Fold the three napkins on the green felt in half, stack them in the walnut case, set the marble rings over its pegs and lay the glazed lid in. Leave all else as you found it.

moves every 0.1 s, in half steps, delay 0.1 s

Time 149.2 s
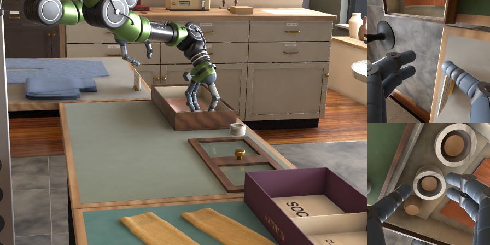C516 R517621734500600500426500567047t500467645i512532647m488532647e443541689 L462599830555583512419556483035t500527646i512474646m488474646e382549768

R537450468500490500500
R560464450500484500500
R576480435500478500500
R586494429500476500500
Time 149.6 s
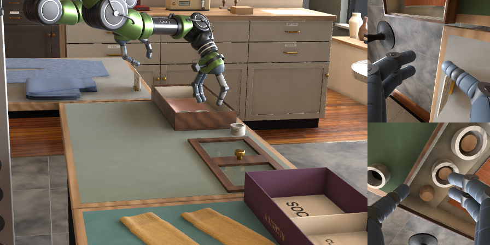C516 R524613728500600500422500562053t500465645i512534647m488534647e443542686 L462599830555583511419556483035t500527646i512474646m488474646e382549768

R586502429500476500500
R578506436498478499500
R564510445500480497500
R546510459500486497500
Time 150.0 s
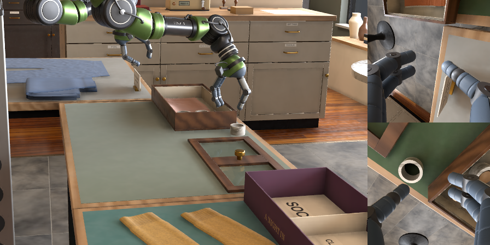C516 R539614716499600500413499550053t500465645i512534647m488534647e449540683 L462599830555583512419556483035t500527646i512474646m488474646e382549768

R530506473501492498500
R514504485500496500500
R505500494
hold
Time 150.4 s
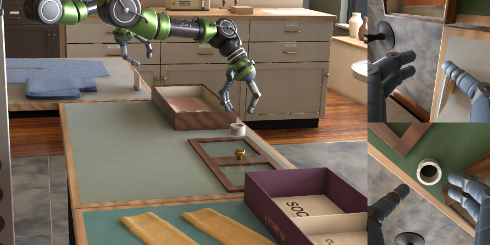C516 R544615712500600500411500546053t500465645i512534647m488534647e453539682 L462598830555583512419556483035t500527646i512474646m488474646e382549768

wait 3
R498512499
R498528499
R500544497
R500552497
